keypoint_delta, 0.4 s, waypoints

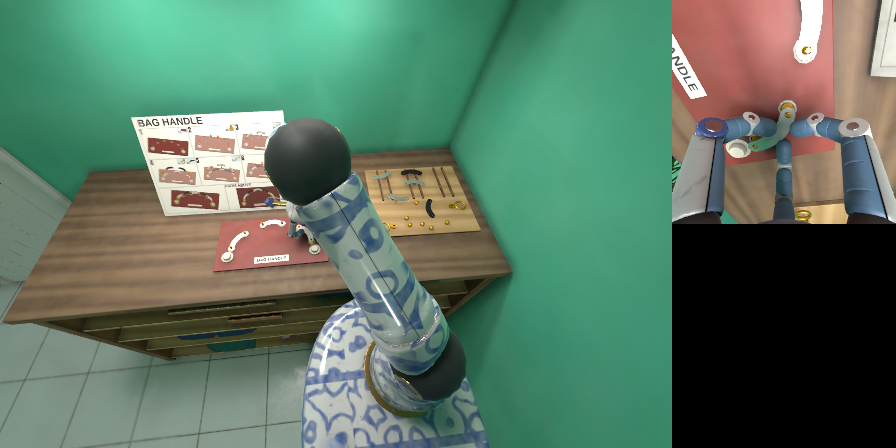R -93 686 451, 0 100 0, 60 0 80, 17, tips 0 -17 133, 14 8 132, -14 8 132. Base. Head -6 56. Camera 710, 0 82 57, 100 0 0

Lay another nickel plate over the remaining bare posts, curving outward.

R500511500502500504496500497t500503498i499498499m501498499
